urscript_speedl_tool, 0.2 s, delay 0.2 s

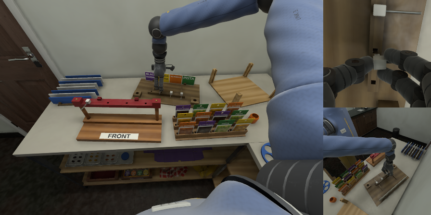R -10 553 699, 1 100 1, -18 1 -98, 8, tips 0 -15 176, 15 19 178, -15 11 177. Base. Camera 636, 0 74 68, 100 0 0

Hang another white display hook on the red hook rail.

speedl(in_tool([-0.129, 0.145, -0.112, 0.01, -0.02, -0.08]), a=5)
rq_move(255)
set_thumb([0.000, 0.000, 0.000])
set_index([0.000, 0.000, 0.000])
set_middle([0.000, 0.000, 0.000])
set_base([0.000, 0.000, 0.00])
